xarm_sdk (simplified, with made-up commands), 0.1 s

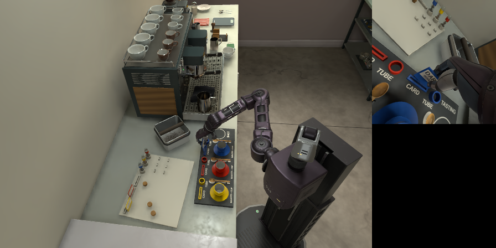R 184 -487 33, -14 9 -99, 79 -59 -17, 0, tips 13 34 105, 20 46 106, 6 46 106, -8 35 51, -18 34 46. Base. Camera 633 297 1208, -27 -61 -74, -87 48 -8
arm.set_servo_cartesian([183.9, -486.8, 33.3, -170.2, 0.8, 53.1])
arm.set_gripper_position(0)
arm.move_thumb(12.8, 33.6, 104.6)
arm.move_index(19.8, 46.1, 105.5)
arm.move_middle(5.6, 46.2, 105.5)
arm.move_ring(-8.1, 34.6, 51.2)
arm.move_little(-18.2, 34.0, 46.4)
base.move(0.0, 0.0, 0.0)

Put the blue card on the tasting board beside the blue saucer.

arm.set_servo_cartesian([181.3, -485.0, 28.6, -172.9, 1.1, 53.0])
arm.set_gripper_position(1)
arm.move_thumb(13.5, 38.0, 103.1)
arm.move_index(19.3, 43.9, 104.8)
arm.move_middle(5.4, 44.0, 104.6)
arm.move_ring(-8.1, 34.7, 51.0)
arm.move_little(-18.1, 34.0, 46.4)
base.move(0.1, 0.2, 0.0)
